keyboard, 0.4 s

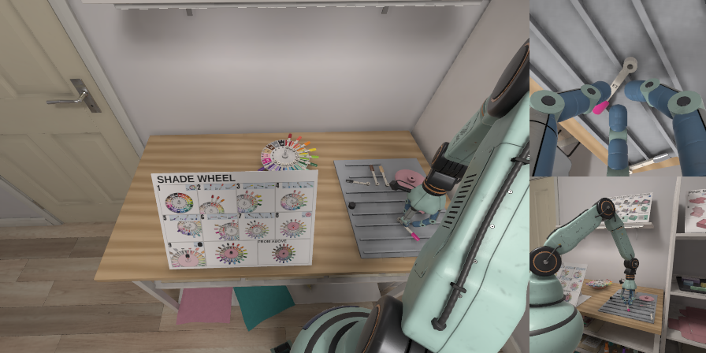R 458 691 374, -1 99 -12, 87 6 49, 16, tips 0 -16 146, 14 8 147, -14 8 146. Base. Camera 741, 0 78 63, 100 0 0

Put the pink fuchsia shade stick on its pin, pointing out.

> a2 f16 w4 i2 l1
